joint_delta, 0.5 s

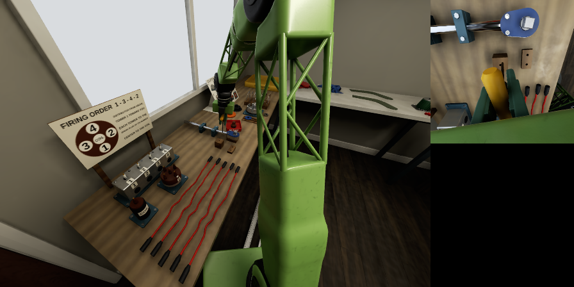R joints -8 23 109 0 47 28, 741 92 150, 0 0 -100, -35 -94 0, 17. Torso joints 534. Base. Head -4 40. Camera 24 188 605, 77 -6 -64, -7 -100 0

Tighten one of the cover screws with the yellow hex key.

R539536468503495210484 B500500500
